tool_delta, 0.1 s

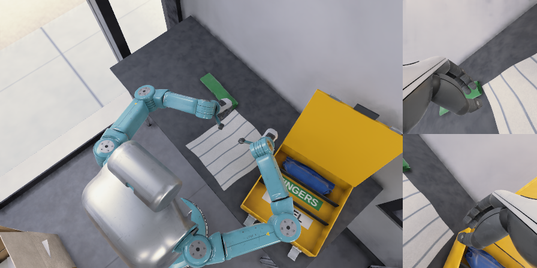R 235 1161 441, 2 100 3, 62 -3 78, 21, tips 15 29 124, 21 65 125, 4 64 125. L 57 1162 588, 2 100 2, -66 3 -75, 21, tips 15 -29 124, 21 -65 126, 4 -64 125. Base. Camera 1339, -4 92 39, 100 4 0

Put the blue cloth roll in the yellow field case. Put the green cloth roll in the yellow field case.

R498500500500500500500t500500500i500500500m500500500 L502501499500500500501t500500500i500500500m500500500 B503509499
